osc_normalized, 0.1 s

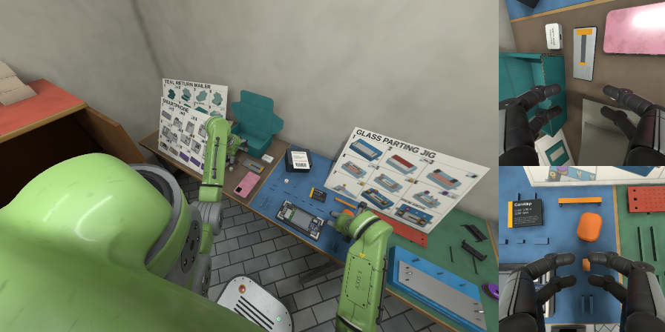R 499 -129 45, 46 0 -89, 1 -100 0, 16, tips 18 -16 130, 18 16 131, -18 16 131, -18 -16 131. L 554 402 98, 44 0 -90, -90 0 -44, 59, tips 18 37 138, 18 -37 138, -18 -38 138, -18 38 138. Base. Camera 97 43 691, 54 35 -76, 54 -84 0

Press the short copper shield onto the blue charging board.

[0.006, -0.011, -0.003, 0.002, -0.005, 0.002, 0.76, 0.000, 0.000, 0.000, 0.000, 0.000, 0.000, 0.000, 0.000, 0.000, 0.000, 0.000, 0.000, 0.000, 0.000, 0.000, 0.000, 0.000, 0.000, 0.07, 0.000, 0.000, 0.000, 0.000, 0.000, 0.000, 0.000, 0.000, 0.000, 0.000, 0.000, 0.000, 0.000, 0.000, 0.000]
